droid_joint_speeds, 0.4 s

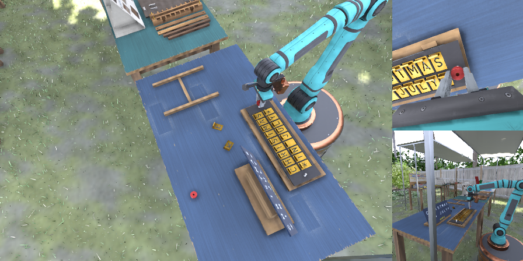R joints 4 -21 122 0 78 -165, 440 -29 921, 0 0 -100, -33 -94 0, 28. Base. Camera 1034 402 1918, -22 -44 -87, -80 59 -10

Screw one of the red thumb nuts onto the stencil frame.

[0.00, 0.00, 0.03, 0.00, -0.04, 0.00, 0.83, 0.000, 0.000, 0.000]
